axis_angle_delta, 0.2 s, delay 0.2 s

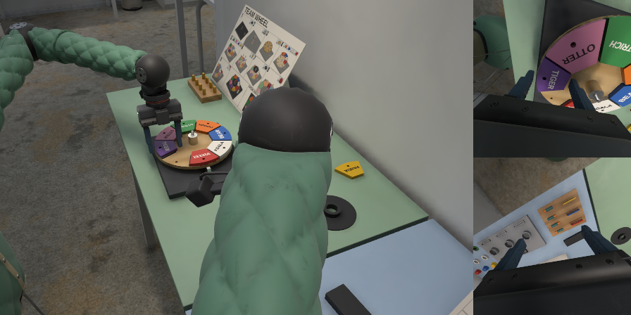R 598 -266 287, 0 0 -100, 11 99 0, 110. L 520 382 57, 2 -20 -98, 99 11 0, 69. Base. Camera 474 -559 706, 20 77 -60, 97 -26 -1

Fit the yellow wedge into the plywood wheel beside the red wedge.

right position: 0.0 0.0 0.0; rotation: 0.97 -0.25 -0.04 0.1
left position: 2.1 -1.2 3.1; rotation: 0.26 -0.02 -0.97 4.2
base: 0.0 0.0 0.0
